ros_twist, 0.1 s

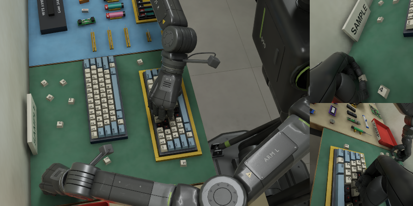R 350 39 42, 1 2 -100, 50 87 2, 0, tips 21 43 80, 18 43 123, 6 44 74, -10 41 66, -23 39 60. L 651 191 -1, 0 0 -100, -71 70 0, 4, tips 17 -32 107, 18 -59 109, 7 -43 74, -10 -41 66, -22 -39 60. Base. Camera 499 738 1115, -9 -57 -82, -99 17 -1

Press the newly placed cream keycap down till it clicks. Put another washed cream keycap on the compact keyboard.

right_twist: {linear: {x: 0.008, y: 0.003, z: 0.086}, angular: {x: 0.00, y: 0.00, z: 0.00}}
right_gripper: {position: 0.000}
right_thumb: {thumb_x: 0.000, thumb_y: 0.000, thumb_z: 0.000}
right_index: {index_x: 0.000, index_y: 0.000, index_z: 0.000}
right_middle: {middle_x: 0.000, middle_y: 0.000, middle_z: 0.000}
right_ring: {ring_x: 0.000, ring_y: 0.000, ring_z: 0.000}
right_little: {little_x: 0.000, little_y: 0.000, little_z: 0.000}
left_twist: {linear: {x: 0.008, y: 0.001, z: -0.007}, angular: {x: 0.00, y: 0.00, z: 0.00}}
left_gripper: {position: 0.005}
left_thumb: {thumb_x: 0.000, thumb_y: 0.000, thumb_z: 0.000}
left_index: {index_x: 0.000, index_y: 0.000, index_z: 0.000}
left_middle: {middle_x: 0.000, middle_y: 0.000, middle_z: 0.000}
left_ring: {ring_x: 0.000, ring_y: 0.000, ring_z: 0.000}
left_little: {little_x: 0.000, little_y: 0.000, little_z: 0.000}
cmd_vel: {linear: {x: 0.000, y: 0.000}, angular: {z: 0.00}}
